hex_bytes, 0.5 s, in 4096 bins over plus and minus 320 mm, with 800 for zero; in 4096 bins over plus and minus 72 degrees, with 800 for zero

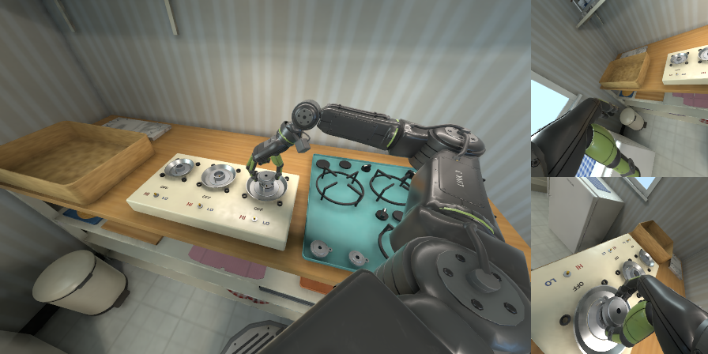R 2 384 415, 2 100 0, -100 2 3, 51, tips 15 13 124, 24 78 125, 6 79 125, -10 43 56, -22 42 51. L -478 74 -45, 0 100 0, 52 0 -85, 96, tips 15 12 123, 21 -106 124, 4 -106 125, -13 -107 122, -28 -104 102. Base. Head -32 43. Camera 1363, 0 68 73, 100 0 0

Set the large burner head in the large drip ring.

80080480E8008007F0A038008008008008008008008008008008008008008008008028027FF800800800000800800800800800800800800800800800800800800800800800800800800
